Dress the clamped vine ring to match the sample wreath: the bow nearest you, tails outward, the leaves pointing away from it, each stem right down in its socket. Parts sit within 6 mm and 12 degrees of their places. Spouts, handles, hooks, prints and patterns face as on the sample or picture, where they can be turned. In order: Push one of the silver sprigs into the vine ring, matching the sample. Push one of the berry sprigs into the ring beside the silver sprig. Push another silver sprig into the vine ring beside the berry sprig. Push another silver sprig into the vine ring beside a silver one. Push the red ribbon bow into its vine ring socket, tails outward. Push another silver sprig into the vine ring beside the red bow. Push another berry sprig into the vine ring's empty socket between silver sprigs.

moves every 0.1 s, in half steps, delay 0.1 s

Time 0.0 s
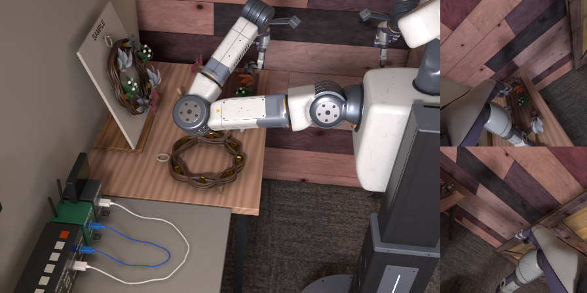C541 R625713606500600500512500599096t515488623i521606624m504606625r487607622l472604602e705667579 L532713599500600500489500401096t515512623i521394624m504394625r487393622l472396602e484713525

hold
B500500502
B500500507
B500500514
B501500521
B501500528
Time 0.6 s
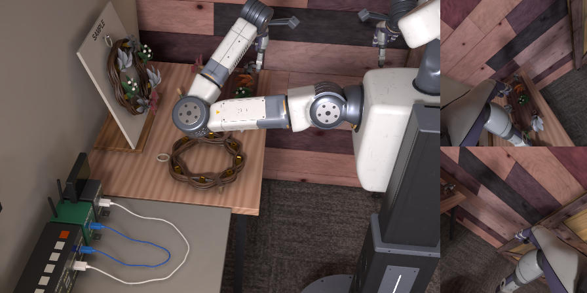C541 R623713606500600500510500600096t515488623i521606624m504606625r487607622l472604602e704667581 L530713597500600500490500400096t515512623i521394624m504394625r487393622l472396602e484713522

B502500535
B502500542
B502500549
B502500555
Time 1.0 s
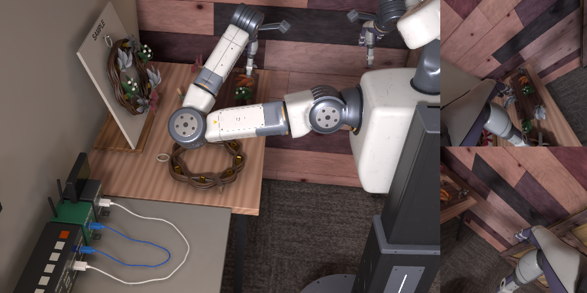C541 R612713606500600500500500600096t515488623i521606624m504606625r487607622l472604602e695667589 L521713589500600500500500400096t515512623i521394624m504394625r487393622l472396602e482713510

B502499561
B502499565
B503500570
B503499575
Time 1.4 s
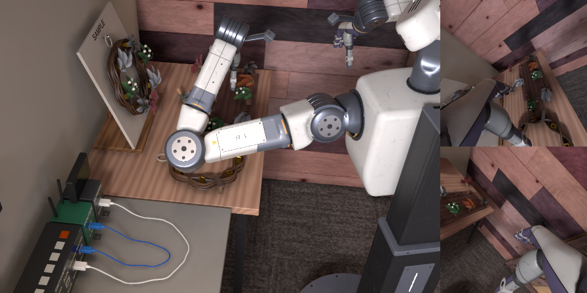C541 R593713604500600500483500599096t515488623i521606624m504606625r487607622l472604602e678667601 L506713571500600500517500401096t515512623i521394624m504394625r487393622l472396602e481713487

B503498579
B503499582
B504499584
B504498587
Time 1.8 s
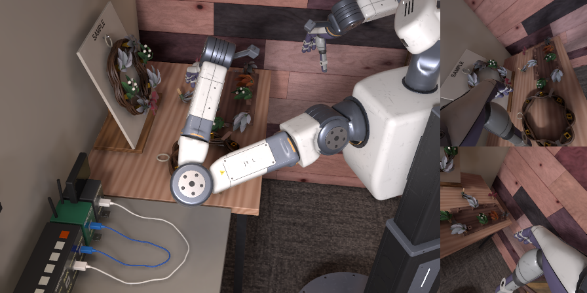C541 R570713596500600500462500593096t515488623i521606624m504606625r487607622l472604602e653667612 L492713546500600500538500408096t515512623i521394624m504394625r487393622l472396602e486713458

B504497588
B503497590
B503497590
B503498591
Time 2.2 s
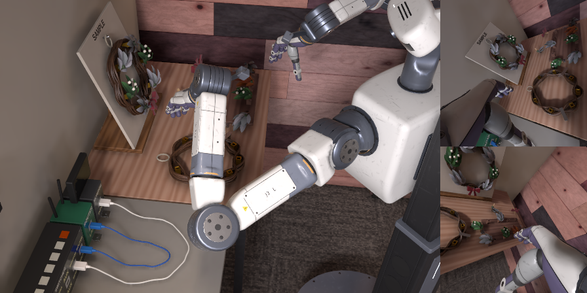C541 R547713582500600500440500580096t515488623i521606624m504606625r487607622l472604602e624667618 L484713514500600500560500420096t515512623i521394624m504394625r487393622l472396602e500713427

B503497590
B503497587
B503497585
B502497582
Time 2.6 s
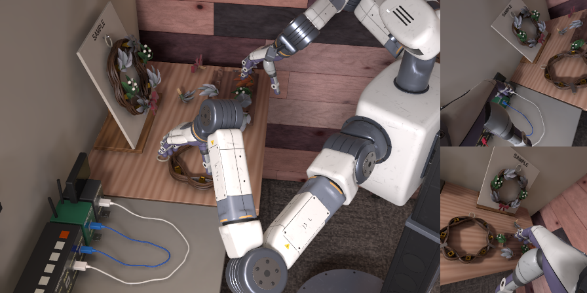C541 R528713561500600500422500562096t515488623i521606624m504606625r487607622l472604602e593667616 L484713479500600501578500438096t515512623i521394624m504394625r487393622l472396602e522713400

B501496579
B501497577
B501497573
B501498567
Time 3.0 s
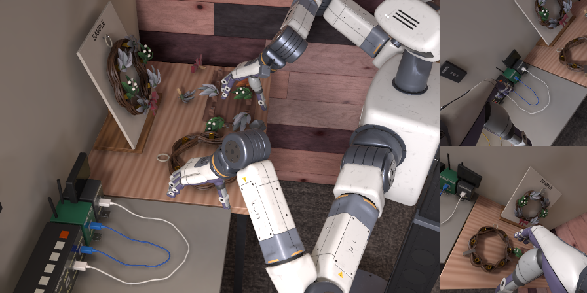C541 R517713540500600500410500543096t515488623i521606624m504606625r487607622l472604602e567667608 L493713450500600501590500457096t515512623i521394624m504394625r487393622l472396602e548713381

B501497562
B501498556
B500498550
B500499545
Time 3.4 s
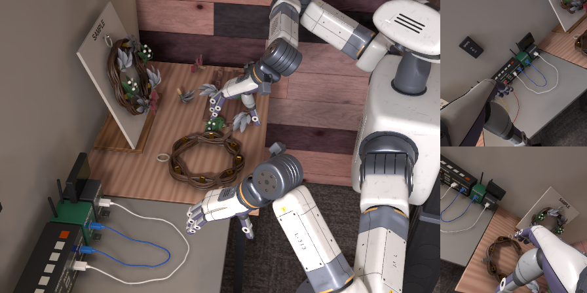C541 R511713521500600500403500526096t515488623i521606624m504606625r487607622l472604602e549667598 L504713429500600501597500474096t515512623i521394624m504394625r487393622l472396602e570713371

B500499537
B500499531
B500499524
B500499517
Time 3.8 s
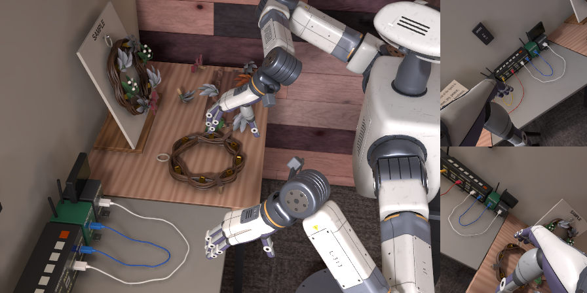C541 R510713509500600500401500515096t515488623i521606624m504606625r487607622l472604602e539667589 L513713416500600501599500485096t515512623i521394624m504394625r487393622l472396602e586713366

B500499509
hold
hold
hold
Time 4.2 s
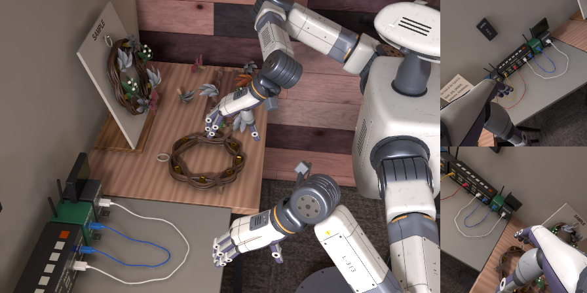C541 R510713506500600500401500512096t515488623i521606624m504606625r487607622l472604602e536667587 L516713413500600500599500488096t515512623i521394624m504394625r487393622l472396602e590713366

hold
hold
E495500
E479500
E453500
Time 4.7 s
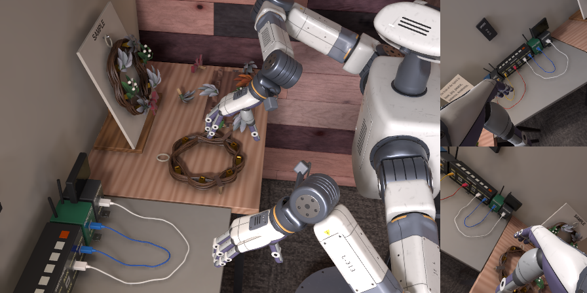C541 R510713506500600500401500512096t515488623i521606624m504606625r487607622l472604602e536667587 L516713414500600500599500488096t515512623i521394624m504394625r487393622l472396602e590713366

E422499
E391499
E365499
E344499
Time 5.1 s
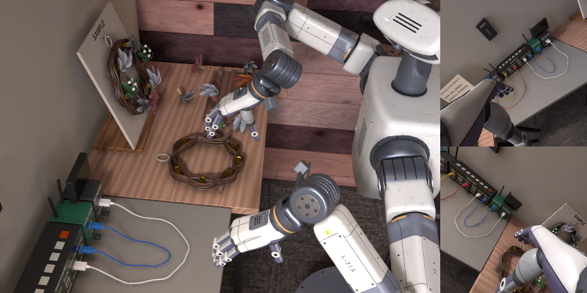C541 R510713506500600500401500512096t515488623i521606624m504606625r487607622l472604602e536667587 L516713414500600500599500488096t515512623i521394624m504394625r487393622l472396602e590713366

E333499
E328499
E331499
E342499
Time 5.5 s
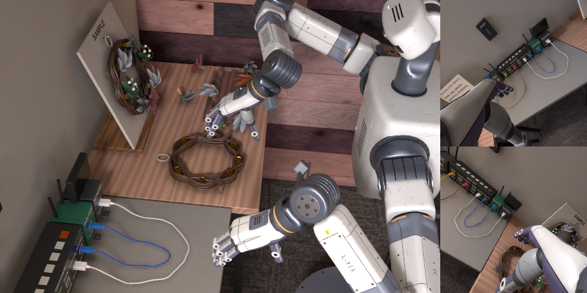C541 R510713506500600500401500512096t515488623i521606624m504606625r487607622l472604602e536667587 L516713414500600500599500488096t515512623i521394624m504394625r487393622l472396602e590713366

E362499
E388499
E419500
E452500
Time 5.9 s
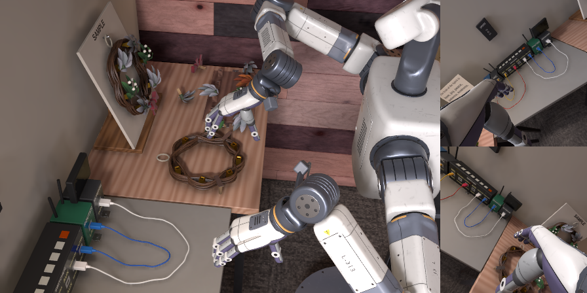C541 R510713506500600500401500512096t515488623i521606624m504606625r487607622l472604602e536667587 L516713414500600500599500488096t515512623i521394624m504394625r487393622l472396602e590713366

hold
hold
hold
hold
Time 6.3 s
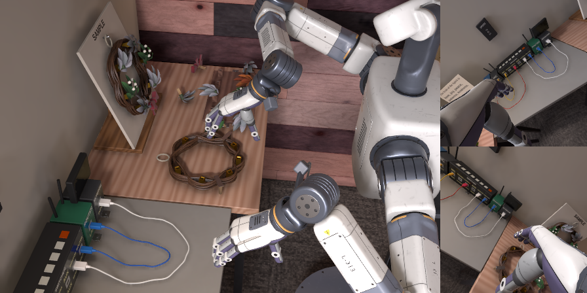C541 R510713506500600500401500512096t515488623i521606624m504606625r487607622l472604602e536667587 L516713414500600500599500488096t515512623i521394624m504394625r487393622l472396602e590713366

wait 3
Rr500498500
Ri501500500m501500500r500475500l501490505
Ri502500500m502500500r501445484l504460505
Rr502441459l507438484
Ri502500500r502461446l506448457
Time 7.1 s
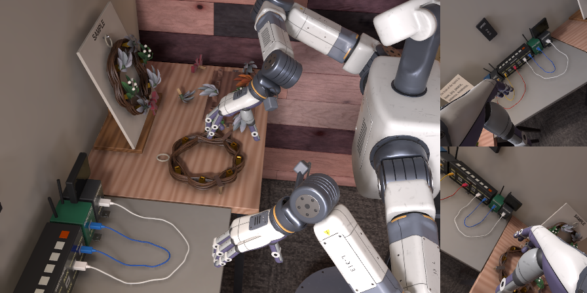C541 R510713506500600500401500512096t515488623i522605624m505606625r488565615l474578610e536667587 L516713414500600500599500488096t515512623i521394624m504394625r487393622l472396602e590713366

Rr502487462l503475456
Rl500498474
Rr500500495l500501491
Rr500500498l501500496
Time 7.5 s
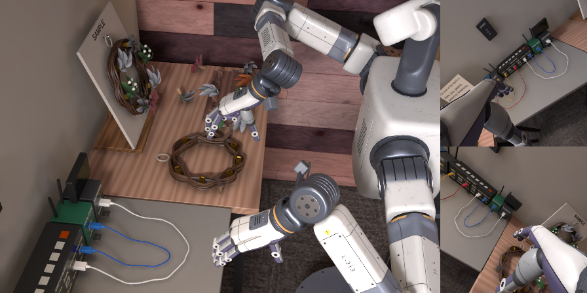C541 R510713506500600500401500512096t515488623i524605624m506606625r490540568l478539564e536667587 L516713414500600500599500488096t515512623i521394624m504394625r487393622l472396602e590713366

R501502498498500499500l500500498
R505506497497498495500l500500498
R511510493493498489500l500500499
R517514488490496484500e499508507
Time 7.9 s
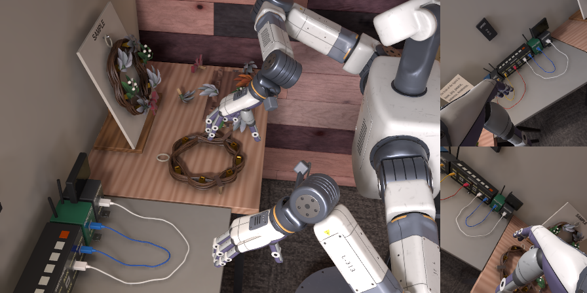C541 R510713506502600499401502511096t515488623i524605624m506606625r490540566l478539560e536667587 L516713414500600500599500488096t515512623i521394624m504394625r487393622l472396602e590713366

R524518483485496480500e500510510
R531522476480494474500e500514513
R540522473476494469500e498524516
R546520468471494462500e498528519
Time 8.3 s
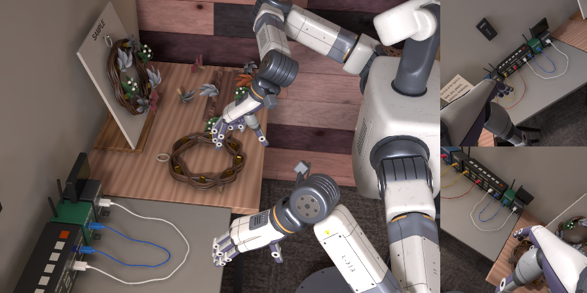C541 R516717502516598489402517507096t515488623i524605624m506606625r490540566l479539560e536669589 L516713414500600500599500488096t515512623i521394624m504394625r487393622l472396602e590713366

R551514464467496458500e498530522
R555506459460498453500e500534523
R560496456456498450500e500538526
R561484452449500445500e502542527
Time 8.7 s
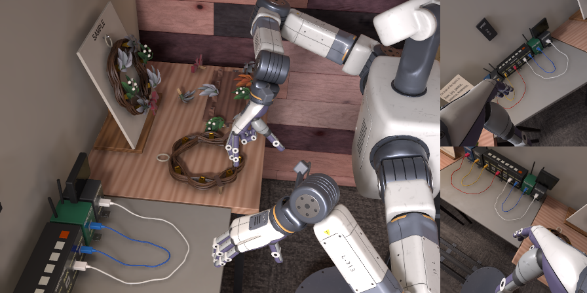C541 R526719494542585469410543498096t515488623i524605624m506606625r490540566l479539560e535674592 L516713414500600500599500488096t515512623i521394624m504394625r487393622l472396602e590713366

R560466450445504441500e504546531
R553450453443508437500e505548529
R543430455438514433500e508552535
R525414461436518429500e510554533
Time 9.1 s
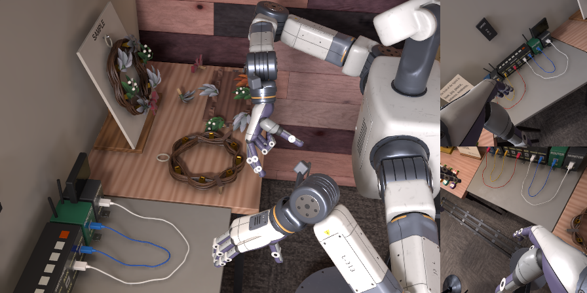C541 R538711484566549443431570480096t515488623i524605624m506606625r490540566l479539560e536682597 L516713414500600500599500488096t515512623i521394624m504394625r487393622l472396602e590713366

R505400471433524427500e512556533
R477390484433530424500e517558536 Le500502500
R450386499431538420500e520558539
R418390517432544415500e523560536
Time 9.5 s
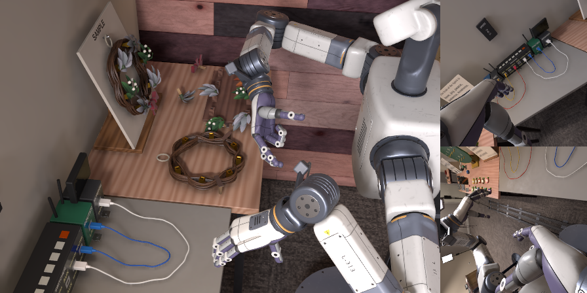C541 R538690478564488424463582456096t515488623i524605624m506606625r490540566l479539560e538692603 L516713414500600500599500488096t515512623i521394624m504394625r487393622l472396602e590713366

R389402537436548414500e526560535
R363418557438554410500e528562532
R346442575441558407500e531558535
R344472588447562409500e532558530
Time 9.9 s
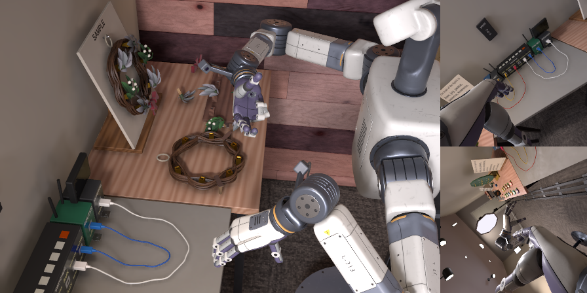C541 R515670485517433427488572431096t515488623i524605624m506606625r490540566l479539560e542702610 L516713414500600500599500488096t515512623i521394624m504394625r487393622l472396602e590713366

R357502591456560414500
R383520586466558424500
R411534577477556433500e522540515
R437540570486552440500e515530507
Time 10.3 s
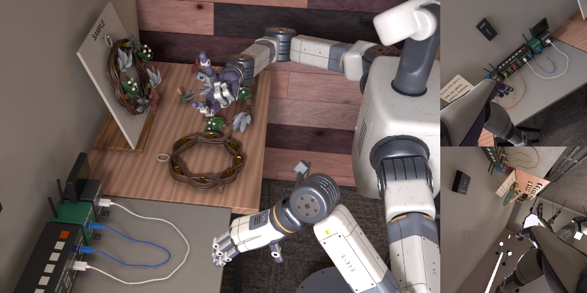C541 R488669502454424453493555417096t515488623i524605624m506606625r490540566l479539560e548711615 L516713414500600500599500488096t515512623i521394624m504394625r487393622l472396602e590713366

R453554570496548441500e515526510
R457570583500546436500e520518516
R454600609502548423500e530514526
R451632640498548409500e541510535
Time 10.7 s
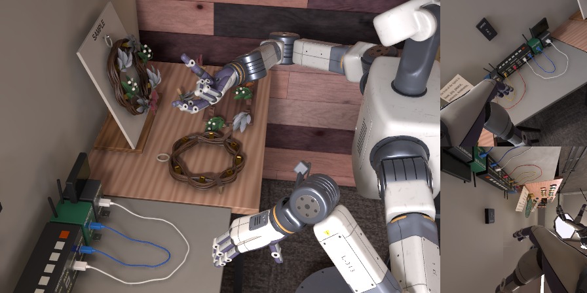C541 R477681518417449476489557418096t515488623i524605624m506606625r490540566l479539560e551716617 L516713413500600500599500488096t515512623i521394624m504394625r487393622l472396602e590713366

R459654659493548403500e551504545
R477662668485548399500e559498552
R501654664480548403500e558496546
R525640655476546407500e559492544
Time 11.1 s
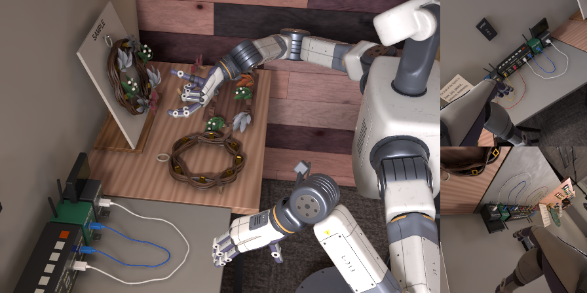C541 R470711548400507506500556417096t515488623i524605624m506606625r490540566l479539560e560717625 L516713414500600500599500488096t515512623i521394624m504394625r487393622l472396602e590713366

R544624644474544413500
R558608633473544418500
R571590617472542422500
R579572603472540429500
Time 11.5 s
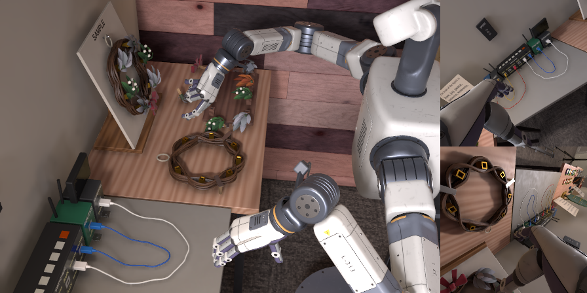C541 R479736575424560525502541409096t515488623i524605624m506606625r490540566l479539560e572716633 L516713414500600500599500488096t515512623i521394624m504394625r487393622l472396602e590713366

R583552589472536435500
R583538576473532440500
R577526564474528446500
R572514554476526453500
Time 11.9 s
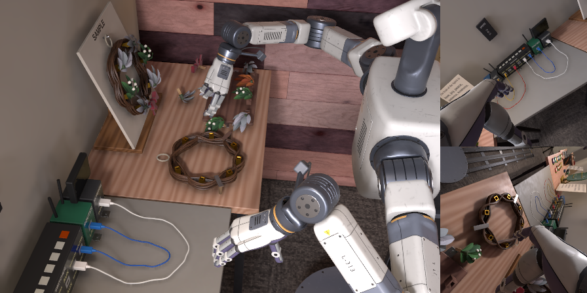C541 R496747591461589525494524403096t515488623i524605624m506606625r490540566l479539560e582714638 L516713414500600500599500488096t515512623i521394624m504394625r487393622l472396602e590713366

R566506545477524459500
R561500538480520464500
R554496532482516468500
R543492526484514472500
